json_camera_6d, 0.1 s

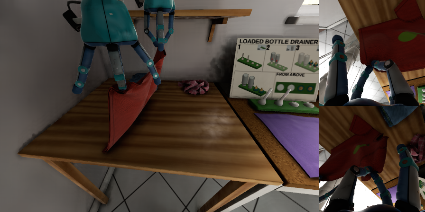R 0 -204 345, 0 80 61, 100 -3 4, 0, tips 0 -8 121, 75 0 122, 0 4 119, -75 0 122. L -77 -44 223, 0 80 60, -30 -58 76, 0, tips 0 8 121, 83 0 119, 0 -5 119, -75 0 122. Base. Head -11 37. Camera 1076, 0 -80 -61
{"right": {"position": [0.000, -0.204, 0.345], "rotation": [-0.054, -0.605, 0.794, 0.999, -0.031, 0.044], "gripper": 0.000, "thumb": [0.000, -0.008, 0.121], "index": [0.075, 0.000, 0.122], "middle": [0.000, 0.004, 0.119], "ring": [-0.075, 0.000, 0.122]}, "left": {"position": [-0.077, -0.044, 0.223], "rotation": [-0.954, 0.180, -0.238, -0.298, -0.576, 0.761], "gripper": 0.000, "thumb": [0.000, 0.008, 0.121], "index": [0.083, 0.000, 0.119], "middle": [0.000, -0.005, 0.119], "ring": [-0.075, 0.000, 0.122]}, "base": [0.000, 0.000, 0.000], "head": [-0.200, 0.649]}

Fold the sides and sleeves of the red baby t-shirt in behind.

{"right": {"position": [0.004, -0.228, 0.323], "rotation": [0.007, -0.606, 0.796, 1.000, 0.005, -0.005], "gripper": 0.000, "thumb": [0.000, 0.014, 0.105], "index": [0.076, 0.000, 0.122], "middle": [0.000, -0.022, 0.096], "ring": [-0.076, 0.000, 0.122]}, "left": {"position": [-0.077, -0.068, 0.205], "rotation": [-0.973, 0.140, -0.184, -0.231, -0.586, 0.776], "gripper": 0.000, "thumb": [0.000, -0.014, 0.104], "index": [0.085, 0.000, 0.118], "middle": [0.000, 0.022, 0.096], "ring": [-0.075, 0.000, 0.122]}, "base": [0.000, 0.000, 0.000], "head": [-0.200, 0.649]}
